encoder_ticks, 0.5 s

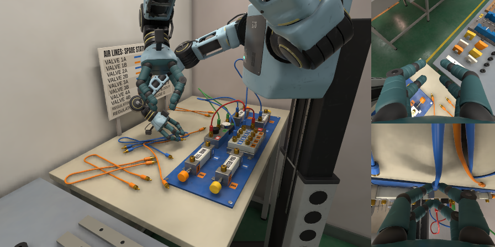R joints 69 29 -111 62 -59 95 -55, 344 -197 52, -78 10 -62, -13 -99 0, 7, tips 18 -7 129, 19 16 131, -19 4 130, -19 -4 130. L joints 134 21 -127 116 -61 100 83, 357 201 337, -12 63 -77, 98 19 0, 26, tips 19 21 131, 19 -21 131, -19 -21 131, -19 21 131. Torso joints 843. Base. Camera 299 680 495, 2 -92 -40, -100 -1 -2
2833,2378,783,2755,1373,3126,1424,7,18,-7,129,19,16,131,-19,4,130,-19,-4,130,3578,2288,599,3365,1355,3185,2996,26,19,21,131,19,-21,131,-19,-21,131,-19,21,131,843,0,0,2048

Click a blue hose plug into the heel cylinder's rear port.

3061,2469,833,2889,1431,3267,1525,0,19,21,109,19,-31,93,-19,-35,92,-19,34,93,3579,2288,599,3366,1355,3185,2997,26,19,21,131,19,-22,131,-19,-21,131,-19,21,132,843,0,0,2048
